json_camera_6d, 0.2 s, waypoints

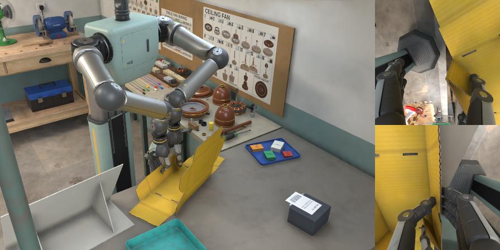R -121 198 1662, -2 87 50, -86 -26 43, 0, tips 0 -10 144, 23 6 147, 0 5 146, -23 4 146. L -67 140 1779, -3 84 55, 42 51 -75, 126, tips 0 77 144, 23 -74 147, 0 -74 147, -23 -74 147. Base. Camera 1834, 0 -87 -48
{"right": {"position": [-0.121, 0.198, 1.662], "rotation": [-0.504, 0.420, -0.755, -0.864, -0.262, 0.430], "gripper": 0.000, "thumb": [0.000, -0.010, 0.144], "index": [0.023, 0.006, 0.147], "middle": [0.000, 0.005, 0.146], "ring": [-0.023, 0.004, 0.146]}, "left": {"position": [-0.067, 0.140, 1.779], "rotation": [0.908, -0.206, 0.366, 0.418, 0.509, -0.752], "gripper": 0.126, "thumb": [0.000, 0.077, 0.144], "index": [0.023, -0.074, 0.147], "middle": [0.000, -0.074, 0.147], "ring": [-0.023, -0.074, 0.147]}, "base": [0.000, 0.000, 0.000]}

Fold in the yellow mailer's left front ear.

{"right": {"position": [-0.122, 0.201, 1.662], "rotation": [-0.502, 0.420, -0.756, -0.865, -0.266, 0.426], "gripper": 0.000, "thumb": [0.000, 0.010, 0.134], "index": [0.023, -0.008, 0.140], "middle": [0.000, -0.007, 0.141], "ring": [-0.023, -0.007, 0.141]}, "left": {"position": [-0.067, 0.140, 1.780], "rotation": [0.908, -0.205, 0.365, 0.417, 0.510, -0.752], "gripper": 0.126, "thumb": [0.000, 0.075, 0.145], "index": [0.023, -0.074, 0.147], "middle": [0.000, -0.074, 0.146], "ring": [-0.023, -0.074, 0.147]}, "base": [0.000, 0.000, 0.000]}
